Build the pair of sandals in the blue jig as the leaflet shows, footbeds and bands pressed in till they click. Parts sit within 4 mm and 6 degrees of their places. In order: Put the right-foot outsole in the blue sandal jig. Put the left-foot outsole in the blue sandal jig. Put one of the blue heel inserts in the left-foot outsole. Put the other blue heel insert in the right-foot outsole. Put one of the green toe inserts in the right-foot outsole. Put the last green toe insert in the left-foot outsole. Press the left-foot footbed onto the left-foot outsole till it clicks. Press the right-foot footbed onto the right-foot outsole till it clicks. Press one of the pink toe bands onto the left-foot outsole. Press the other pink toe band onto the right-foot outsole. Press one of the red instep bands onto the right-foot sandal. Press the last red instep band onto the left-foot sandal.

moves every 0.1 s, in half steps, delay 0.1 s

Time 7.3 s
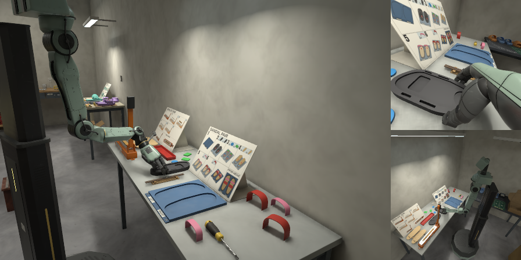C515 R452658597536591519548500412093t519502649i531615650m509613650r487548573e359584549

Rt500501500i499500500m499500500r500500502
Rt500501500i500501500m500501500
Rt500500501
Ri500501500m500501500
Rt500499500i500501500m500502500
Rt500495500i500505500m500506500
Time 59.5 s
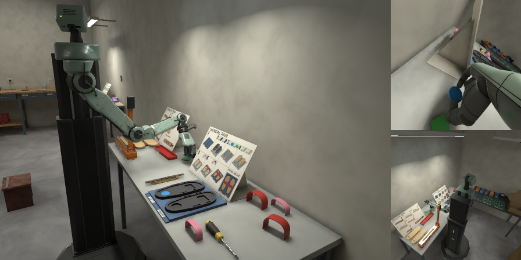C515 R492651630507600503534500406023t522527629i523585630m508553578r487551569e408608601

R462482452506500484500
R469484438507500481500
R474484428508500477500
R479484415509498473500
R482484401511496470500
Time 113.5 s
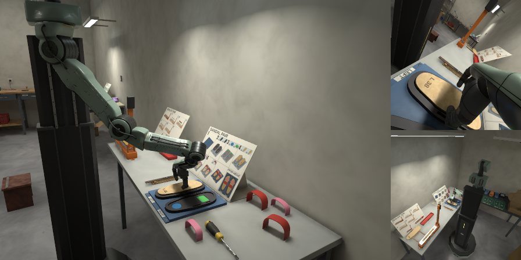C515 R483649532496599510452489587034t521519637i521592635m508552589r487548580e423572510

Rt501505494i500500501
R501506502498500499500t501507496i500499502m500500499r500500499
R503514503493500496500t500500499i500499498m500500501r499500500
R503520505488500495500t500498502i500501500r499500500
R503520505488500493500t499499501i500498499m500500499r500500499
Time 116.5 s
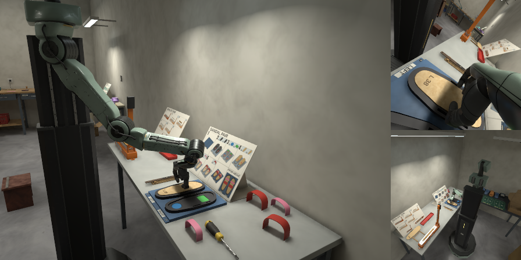C515 R485651532501600501452500588028t522524629i522589631m508552590r487548580e420574513

R515436548t497491514i498508513
R520428565499502502500t499492514i499509514
R522424573498506507500t503490510
R522424575496508509500t503491505i500509505
R522424575495510512500i500507501
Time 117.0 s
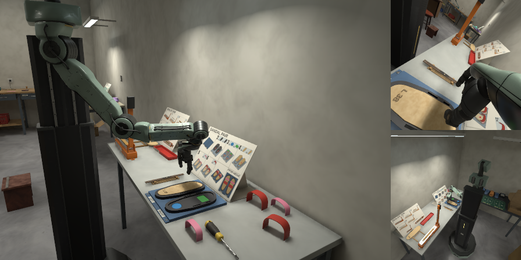C515 R489632548498600499455500589050t520509648i519603650m508552590r487548580e422573519

R522424575496512516500t499496500i500505500
R523426577494516516500
R523426577494518516500
R520426575496520518500
R520426575496522518500
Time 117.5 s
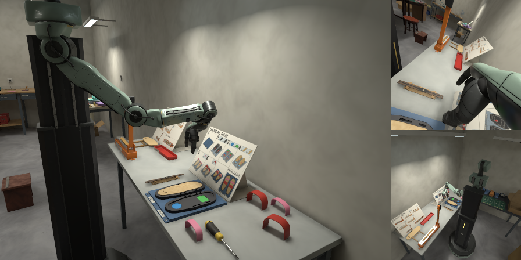C515 R495611569483598494468500595058t520504649i519609650m508552590r487548580e434561529

R520428575496522518500
R520428575498522517500
R520426575498524515500
R518428576498524515500
R516428576500524516500
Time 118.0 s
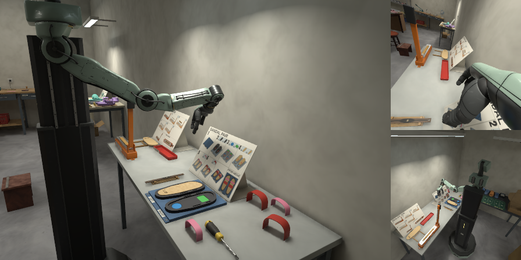C515 R500591590466594496490501599058t520503649i519609650m508552590r487548580e444545539

R515428577502524516500
R514428575502524514500
R512428575501524512500
R510428576503524510500
R508428577502522508500
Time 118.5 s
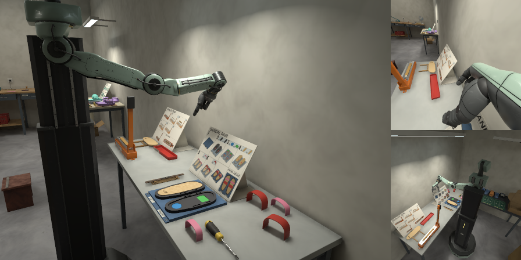C515 R503570612452588506512500599058t520503649i519609650m508552590r487548580e450528548

R504430578501522504500
R500430579502524501500
R495430580502524501500
R488432580502524501500
R478438580502524501500
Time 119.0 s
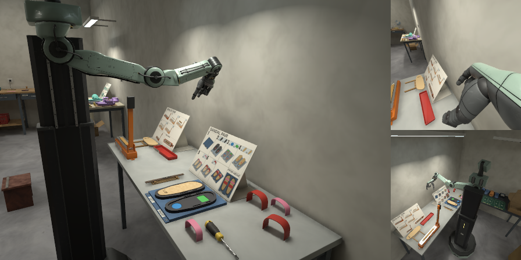C515 R503550635451586517534500594058t520503649i519609650m508552590r487548580e449520558

R471444576501522502500
R467458563500518500500
R468474544502514499500
R481488522
R495496505
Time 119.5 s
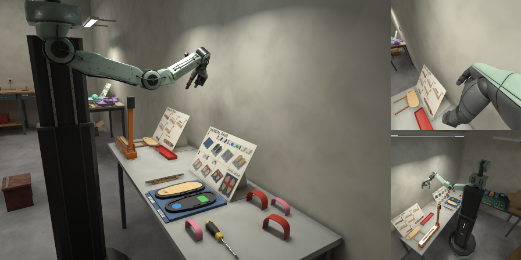C515 R496539652455585526550500587058t520503649i519609650m508552590r487548580e443524567

hold
hold
hold
B496500500
B490500500
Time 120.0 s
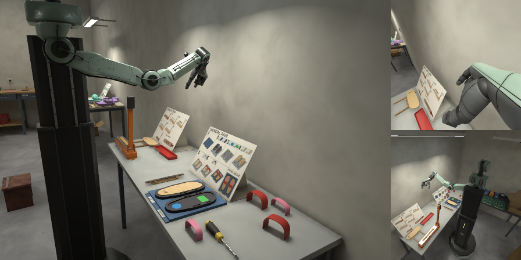C515 R496539652454585526550500587058t520503649i519609650m508552590r487548580e443524567

B484500500
B477500499
B470500499
B464500499
B458500499
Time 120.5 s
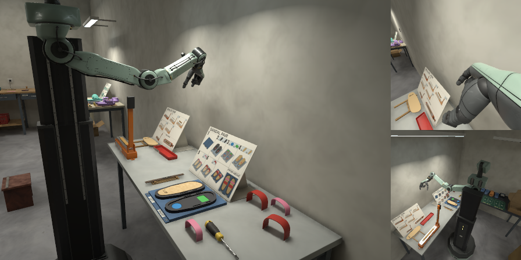C515 R490539663454585526550500587058t520503649i519609650m508552590r487548580e437524576

B453500499
B449500499
B446500499
B443500499
B440500499
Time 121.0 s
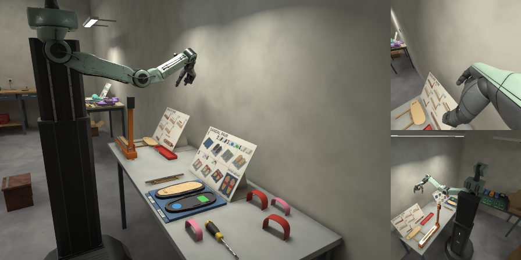C515 R477539687454585526550500587058t520503649i519609650m508552590r487548580e424524599

B438500499
R498500501 B437500499
B437500499
B437500499
B439500499
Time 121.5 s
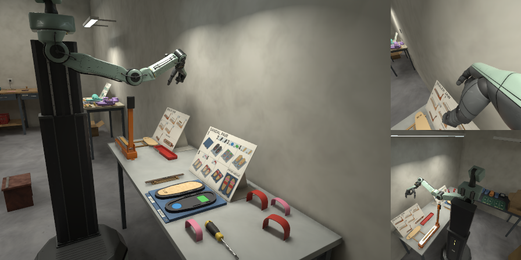C515 R460539716455585527550500586058t520503649i519609650m508552590r487548580e408525629

B442500499
B445500499
B448500499
B452500499
B457500499
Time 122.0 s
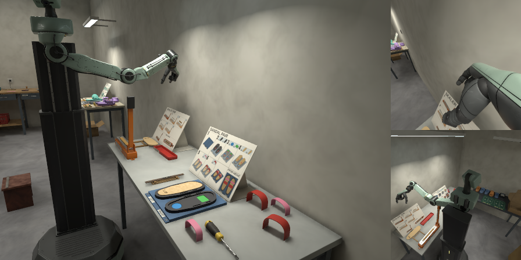C515 R444539745455585527551500586058t520503649i519609650m508552590r487548580e390525661

B463500499
B469500499
B475500500
B481500500
B488500500
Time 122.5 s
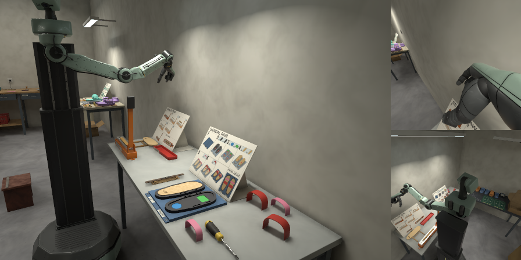C515 R437539759455585527551500586058t520503649i519609650m508552590r487548580e383525673

hold
hold
hold
hold
hold
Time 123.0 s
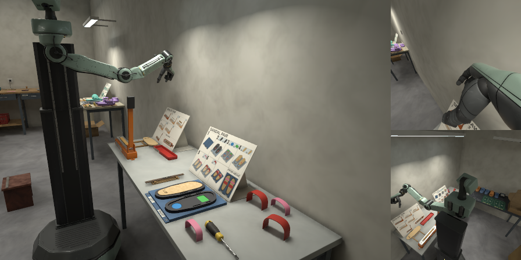C515 R436539759455585527551500586058t520503649i519609650m508552590r487548580e381525676

hold
hold
hold
hold
hold
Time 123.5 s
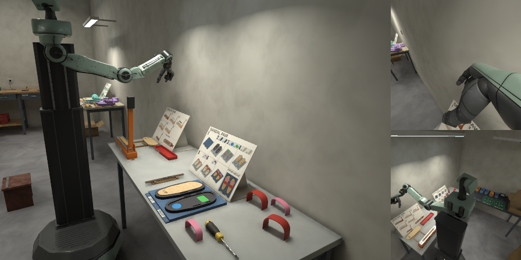C515 R436539760455585527551500586058t520503649i519609650m508552590r487548580e381525676

R480510510
R461524517
R455550508501502504500
R457572493504508507500
R466590480507516511500
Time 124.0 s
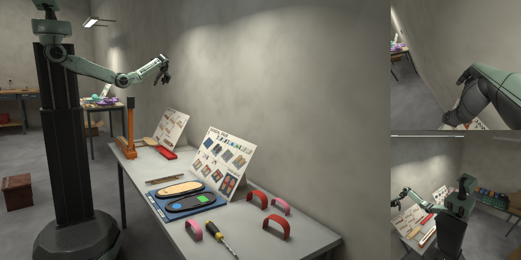C515 R428547762454584528552500585058t520503649i519609650m508552590r487548580e377533676

R474596472507520511500
R479600466510524514500
R480602466512528515500
R481606468512530513500
R481604468508530508500
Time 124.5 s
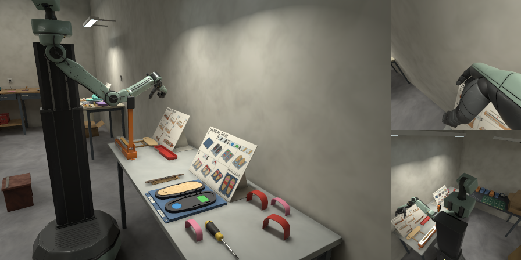C515 R421573755454575547571500571058t520503649i519609650m508552590r487548580e362562665

R481604468503528505500
R481604470501528502500
R482604472497524497500
R483602474492518494500
R483600476480512489500
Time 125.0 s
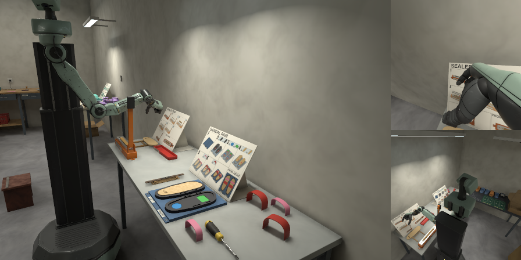C515 R417602747466574558586500551058t520503649i519609650m508552590r487548580e342580653

R484600478471506485500
R486600479468502482500
R484600479468500482500
R484600478469500484500
R484598479474500486500
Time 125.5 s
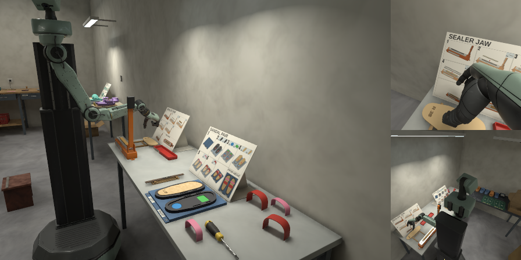C515 R413634739481592534588500547058t520503649i519609650m508552590r487548580e330586650

R487582483483500490500
R492560488
R496534493
hold
hold
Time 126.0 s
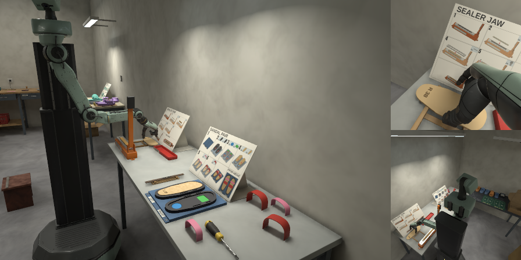C515 R411648736485595527588500547058t520503649i519609650m508552590r487548580e327587649

hold
R496516493
R495534489
R494540493
R497534503
R497520505
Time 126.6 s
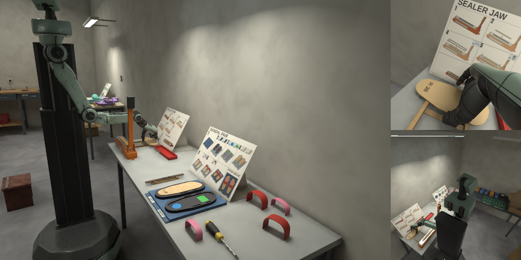C515 R410654734485595527588500548058t520503649i519609650m508552590r487548580e327587649

R499506502
hold
Rt500502500i500499500
Rt500506500i500496500
Rt500507500i500492499
Ri500490494
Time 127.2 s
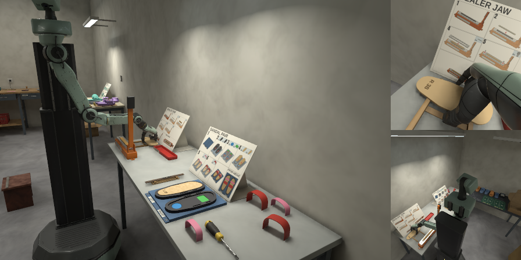C515 R410657735485595527588500547053t520507649i519606650m508552590r487548580e327587649

Rt500503498i500497499
Rt500506500i501497502m500500499r500500499
Rt500512501i501493504m500500496r500500497
Rt500513501i501486501r500500496
Rm500500496
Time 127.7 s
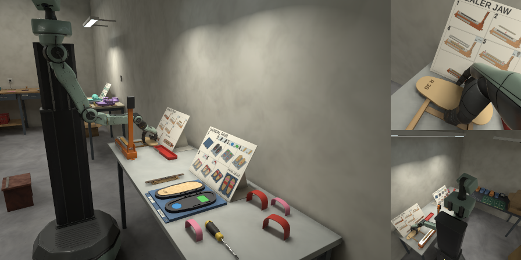C515 R410657735485595527588500547049t520510648i520604650m508552588r487548579e327587649

Rt501513499i501485499m500500496r500500497
Rm500500496r500500497
Rt501514499m500500496r500500497
Ri501487500m500500496r500501497
R500496500m500500496r500501497
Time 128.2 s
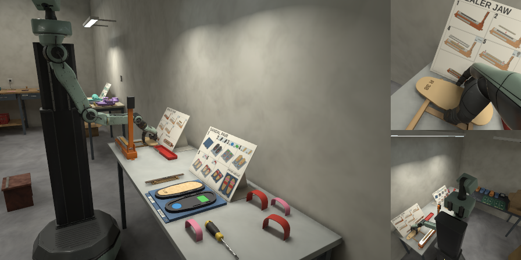C515 R410657735485595527588500547049t520509649i519602650m508552582r487548573e327587649

R500478500
R502456499m500501497r500501497
R507436504
R515424508500498500500
R522412513m500501499r500502498
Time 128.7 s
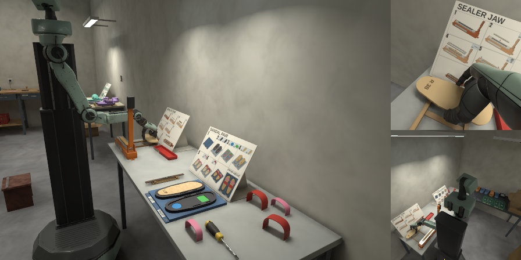C515 R411648735486595527588500547049t520510649i519603650m508553576r487550569e326587649

R529404515502498501500
R531402514503496503500
R531402514505492505500
R533404514505488505500
R532404512505484503500
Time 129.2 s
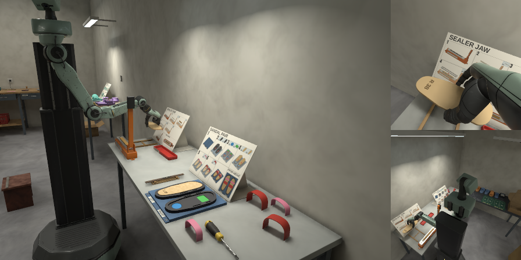C515 R418622739483594530586500550050t520510649i519603650m508554576r487552567e335583653

R534402512505482503500
R534402512505480505500
R536402511505476505500
R536404511503472505500
R538404509503472503500
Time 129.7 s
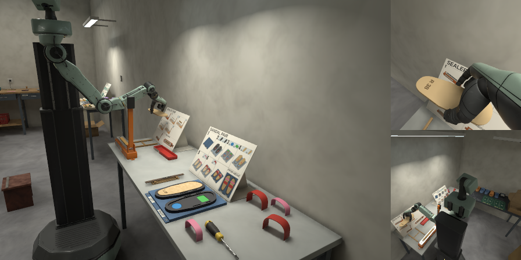C515 R427595742474592530576499565050t520510649i519603650m508554576r487552567e352572659

R538404509503472503500
R538404504502472501500
R538402502500472500500
R540406495500474500500
R542412489500474500500
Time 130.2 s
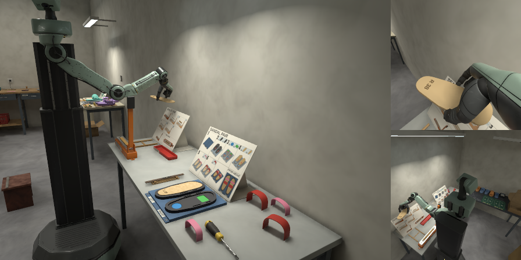C515 R438566744465591522552500585050t520510649i519603650m508554576r487552567e377544666

R540428479500476500500
R535446470502482499500
R526472464502486499500
R519492462500488500500
R510500475500494500500
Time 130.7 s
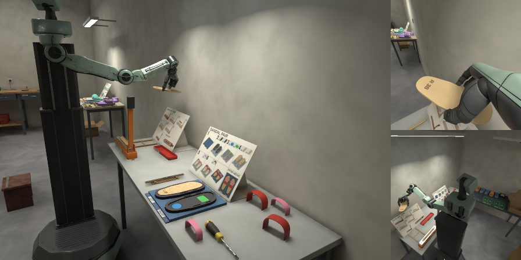C515 R447552737461591516536499593050t520510649i519603650m508554576r487552567e387525665

hold
hold
hold
hold
B502500500
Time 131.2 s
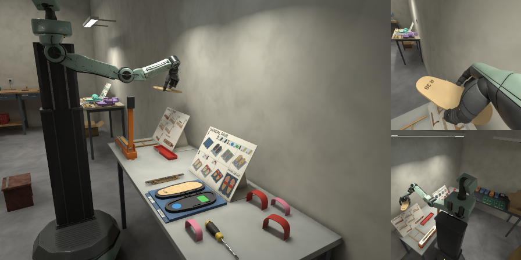C515 R448552734461591515534499594050t520510649i519603650m508554576r487552567e388524663

B506500500
R501500498500498500500 B510500500
B515500500
B519500500
B523500501
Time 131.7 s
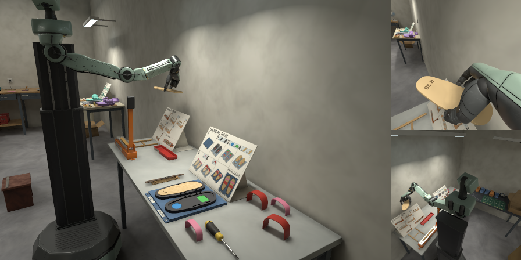C515 R451552729460591514533499594050t520510649i519603650m508554576r487552567e391523658

B528500501
B532500500
B535500500
B539500500
B543500501
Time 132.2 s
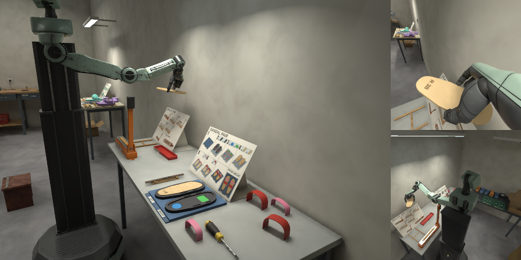C515 R458552716460591514533499594050t520510649i519603650m508554576r487552567e398523646

B546500501
B549500501
B552500500
B555500500
B557500501
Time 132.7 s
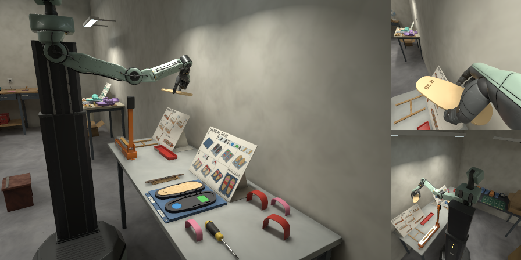C515 R470552694460591514533499595050t520510649i519603650m508554576r487552567e411523623

B559500501
B561500501
B563500500
B564500500
B565500501
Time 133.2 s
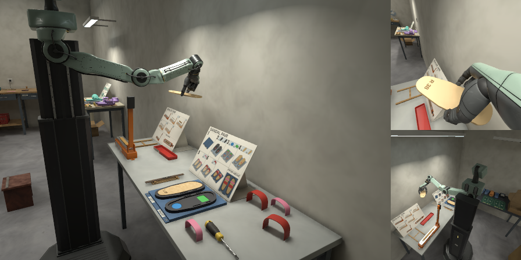C515 R486552665460591514532499595050t520510649i519603650m508554576r487552567e427523594

B565500501
B565500501
B566500501
B566500501
B565500500
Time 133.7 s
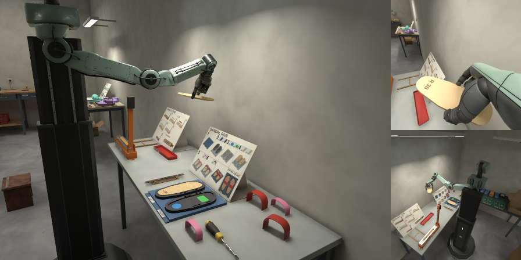C515 R504552633460591514532499595050t520510649i519603650m508554576r487552567e445523563

B564500500
B563500501
B562500501
B560500501
B557500501
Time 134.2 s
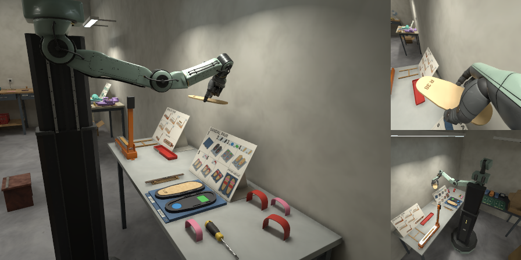C515 R521552603460591514532499595050t520510649i519603650m508554576r487552567e462523532

B555500500
B553500500
B550500500
B547500501
B543500501
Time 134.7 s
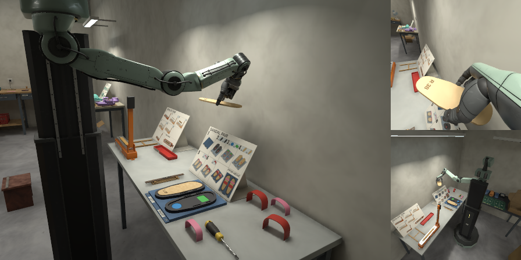C515 R538552574460591514532499595050t520510649i519603650m508554576r487552567e479523501

B540500500
B536500500
B532500500
B529500500
B525500500
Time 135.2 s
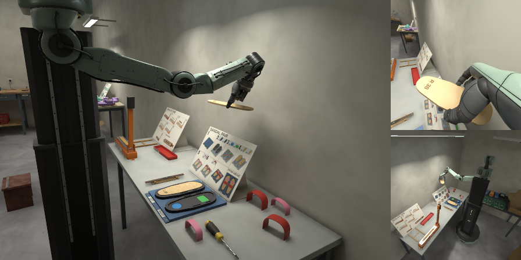C515 R547552558460591514532499595050t520510649i519603650m508554576r487552567e487523487

B520500501
B516500501
B511500500
B507500500
hold
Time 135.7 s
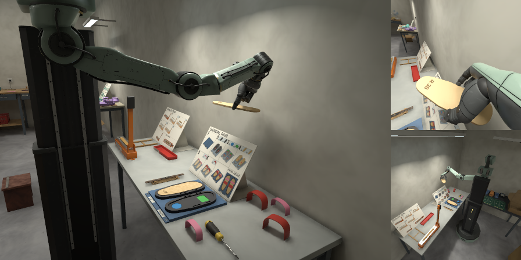C515 R552552549460591514532499595050t520510649i519603650m508554576r487552567e493523478

hold
hold
R490522484
R479546466
R468568459501500502500
